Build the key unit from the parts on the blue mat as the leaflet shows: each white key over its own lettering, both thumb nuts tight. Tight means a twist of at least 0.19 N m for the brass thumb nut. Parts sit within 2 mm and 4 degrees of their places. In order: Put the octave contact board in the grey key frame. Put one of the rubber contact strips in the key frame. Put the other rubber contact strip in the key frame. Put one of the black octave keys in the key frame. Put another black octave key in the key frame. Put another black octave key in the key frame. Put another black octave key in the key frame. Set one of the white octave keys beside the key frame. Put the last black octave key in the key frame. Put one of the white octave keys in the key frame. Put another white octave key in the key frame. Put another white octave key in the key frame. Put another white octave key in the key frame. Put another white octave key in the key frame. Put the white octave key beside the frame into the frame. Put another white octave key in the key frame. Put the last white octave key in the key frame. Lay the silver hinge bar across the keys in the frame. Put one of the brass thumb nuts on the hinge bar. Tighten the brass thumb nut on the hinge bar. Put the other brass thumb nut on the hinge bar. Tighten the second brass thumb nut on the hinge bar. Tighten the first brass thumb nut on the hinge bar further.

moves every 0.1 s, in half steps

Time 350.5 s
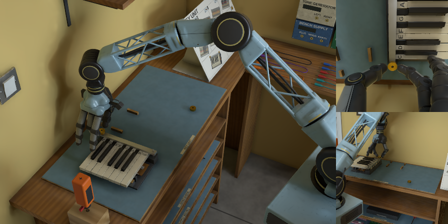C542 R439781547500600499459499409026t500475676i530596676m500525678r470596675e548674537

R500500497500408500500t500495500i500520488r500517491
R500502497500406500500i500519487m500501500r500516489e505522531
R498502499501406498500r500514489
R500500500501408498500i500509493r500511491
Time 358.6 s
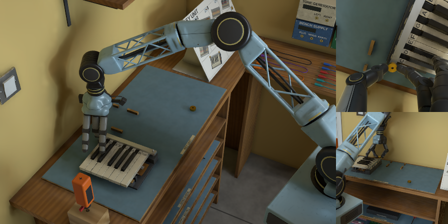C542 R439783547500600499478500403019t500479675i530603672m500521678r470608670e548676540

R502496501500596500500
R502498501500596500500
R503498503500598500500i500496501r500495503
R502498501500598500500r500493504
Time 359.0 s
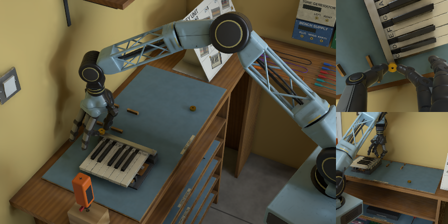C542 R439783547500600500421500438019t500479675i530597675m500521678r470606671e546672533

R502498501500594500500e495486475
R502498501500564500500
Rr500497501
hold
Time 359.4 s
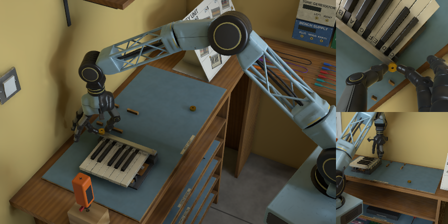C542 R439783546500600500402500479019t500479675i530594676m500521678r470600674e545670529

hold
R500496503500492500500t500503499m500493498
R500496503500482500500t500501500m500499500r500501500
R500492503502454501500t500499500m500501500
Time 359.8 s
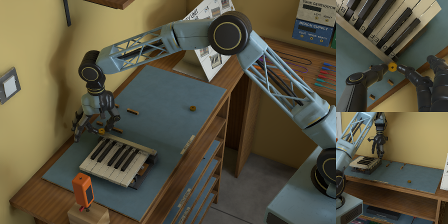C542 R439782547500600500404500472020t500479675i530594676m500523679r470599675e545670530

R499490502502426501500
R498492499500408500500t500498500m500500499
R498498499500406500500t500498500m500501500
R500502497500406500500t500494500i500512494m500505500r500510494
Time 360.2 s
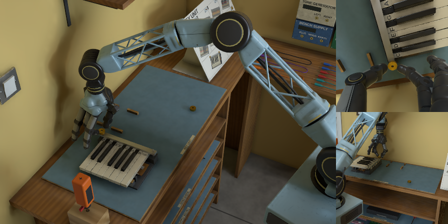C542 R439781547500600500432500427022t500477675i530594676m500523678r470599675e547672535

R498500499500408500500t500493500i500517491m500505500r500515491
R498500499500408500500i500521488r500519487e505522531
R500500500501408498500i500514491r500513490
R501502498501406498500i500511492r500510492
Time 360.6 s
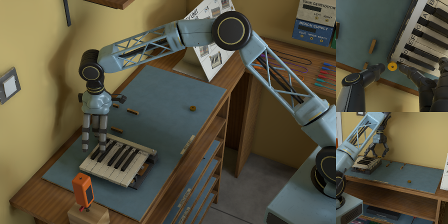C542 R439781547500600500498500400033t500471675i530616664m500528678r470618662e548676540

R498500499500406500500i500509493r500507494
R500502497498408499500
R500502500500408500500i500505496
R500502497500408500500e505524528
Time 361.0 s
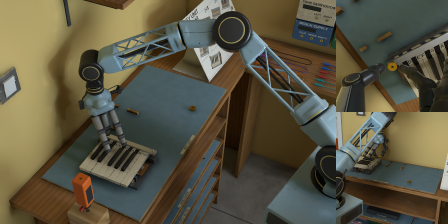C542 R438781546500600500560500420034t500471675i530624657m500528678r470624657e549679545

R500504497500408500500r500501499
R500508500500408500500
R500506500500414500500
R501504498500444500500
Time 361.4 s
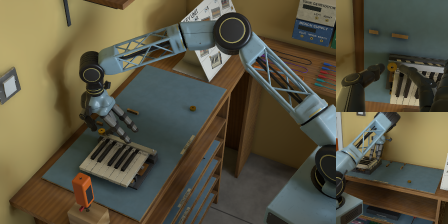C542 R439783546501600500595499469034t500471675i530625657m500528678r470625657e550684550

R500502500500478500500
hold
hold
hold
Rt500502500m500497500
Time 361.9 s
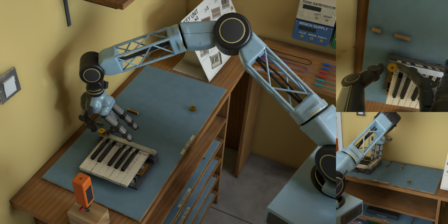C542 R438783546501600500596499472034t500471675i530625657m500528678r470625657e550685550

R500498500500502500500t500504500m500495500
R499498502500504500500
R499500502500508500500t500504500m500495500
R500500500500510500500t500504500m500495500
